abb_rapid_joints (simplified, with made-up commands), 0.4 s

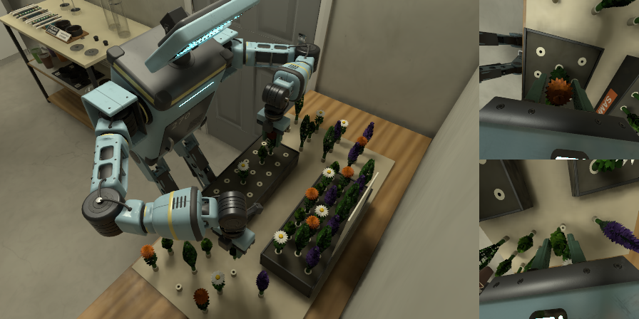R joints 111 48 -84 89 -92 95 -49, 549 -301 150, -1 0 -100, 100 1 -1, 32. L joints 112 38 -83 123 91 -96 -4, 391 130 157, 0 1 -100, 100 0 0, 48. Torso joints 430. Base. Camera 827 -622 1014, -41 52 -75, 79 61 -1
T_ROB_R: MoveAbsJ [111.4,48.1,-83.6,89.4,-91.6,94.8,-49.2], v10, fine, tool0;
T_ROB_R: g_MoveTo 32.4;
T_ROB_L: MoveAbsJ [111.8,37.5,-83.4,123.1,91.4,-95.7,-4.3], v10, fine, tool0;
T_ROB_L: g_MoveTo 47.9;
Set_torso [429.5];
Set_base [0.0,0.0,0.0];

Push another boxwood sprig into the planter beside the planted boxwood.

T_ROB_R: MoveAbsJ [113.5,41.8,-82.3,99.6,-88.8,97.5,-32.6], v300, fine, tool0;
T_ROB_R: g_MoveTo 29.9;
T_ROB_L: MoveAbsJ [112.1,37.4,-83.0,123.0,91.9,-96.0,-4.2], v10, fine, tool0;
T_ROB_L: g_MoveTo 50.9;
Set_base [-0.1,0.1,0.0];
